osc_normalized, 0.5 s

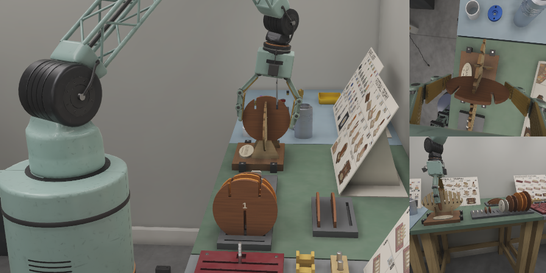R 736 -432 112, -1 15 -99, -1 -99 -15, 156. Base. Camera -1321 -517 700, 95 13 -29, 13 -99 -3

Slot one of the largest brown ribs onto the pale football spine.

[0.000, 0.005, -0.114, 0.000, 0.000, 0.000, -0.67, 0.000, 0.000, 0.000]
